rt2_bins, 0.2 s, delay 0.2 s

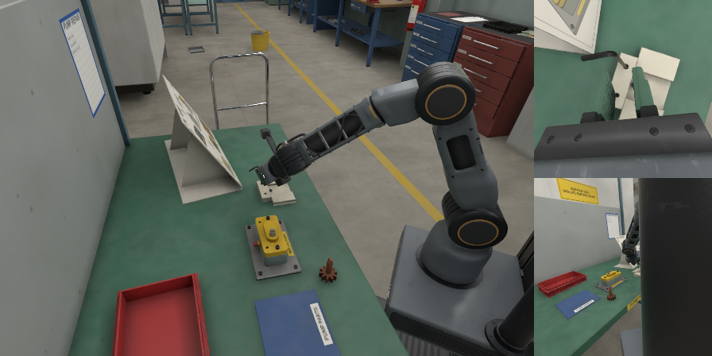R 589 0 81, 59 -41 -70, -44 -89 14, 24. Base. Camera 241 696 633, 36 -72 -59, -90 -44 -1

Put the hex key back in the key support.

0 135 123 120 128 128 128 189 128 128 128
